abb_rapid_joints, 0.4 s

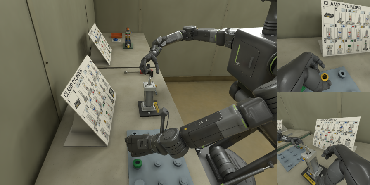R joints 80 62 -84 99 123 -31 9, 516 -151 173, -14 73 -67, 94 30 13, 60, tips 15 10 125, 24 84 125, 7 85 125, -9 40 66, -21 39 59. L joints 102 41 -141 66 22 24 136, 634 260 56, 0 -67 -74, -100 0 0, 24, tips 15 -20 125, 16 -74 126, 6 -44 74, -10 -40 66, -22 -39 60. Torso joints 271. Base. Camera 682 778 614, -9 -85 -53, -100 9 2
T_ROB_R: MoveAbsJ [80.0,61.5,-83.7,99.1,122.9,-30.6,9.2], vmax, fine, tool0;
T_ROB_R: g_MoveTo 59.6;
T_ROB_R: Set_thumb [15.2,9.7,124.7];
T_ROB_R: Set_index [23.7,84.2,125.5];
T_ROB_R: Set_middle [6.6,84.5,125.0];
T_ROB_R: Set_ring [-9.5,40.3,65.7];
T_ROB_R: Set_little [-20.8,39.1,59.4];
T_ROB_L: MoveAbsJ [102.0,41.4,-141.4,65.5,21.7,24.2,135.7], vmax, fine, tool0;
T_ROB_L: g_MoveTo 24.3;
T_ROB_L: Set_thumb [15.4,-19.7,124.5];
T_ROB_L: Set_index [15.6,-74.4,125.7];
T_ROB_L: Set_middle [6.0,-43.6,74.3];
T_ROB_L: Set_ring [-9.9,-40.1,65.6];
T_ROB_L: Set_little [-21.6,-39.2,59.8];
Set_torso [270.7];
Set_base [0.0,0.0,0.0];

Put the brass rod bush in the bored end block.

T_ROB_R: MoveAbsJ [78.1,67.4,-89.1,104.6,119.2,-18.2,24.5], vmax, fine, tool0;
T_ROB_R: g_MoveTo 60.0;
T_ROB_R: Set_thumb [15.3,9.4,124.7];
T_ROB_R: Set_index [23.6,84.3,125.5];
T_ROB_R: Set_middle [6.6,84.7,125.1];
T_ROB_R: Set_ring [-9.5,40.3,65.5];
T_ROB_R: Set_little [-21.3,39.5,59.3];
T_ROB_L: MoveAbsJ [102.0,41.4,-141.4,65.4,21.7,24.2,135.7], vmax, fine, tool0;
T_ROB_L: g_MoveTo 24.4;
T_ROB_L: Set_thumb [15.3,-19.9,124.5];
T_ROB_L: Set_index [15.5,-74.2,125.7];
T_ROB_L: Set_middle [5.9,-43.9,74.7];
T_ROB_L: Set_ring [-10.0,-39.5,65.9];
T_ROB_L: Set_little [-21.4,-39.2,59.9];
Set_base [0.1,-0.1,0.0];
